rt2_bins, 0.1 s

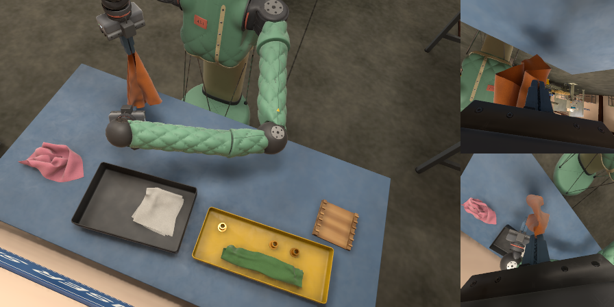R 615 -81 438, 0 0 -100, -86 50 0, 2. L 671 -94 190, -73 -34 -59, 42 -91 1, 2. Base. Camera 1150 373 1089, -45 -8 -89, -35 93 9

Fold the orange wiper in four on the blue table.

0 122 133 130 128 128 128 255 132 132 133 129 120 124 255 128 128 128
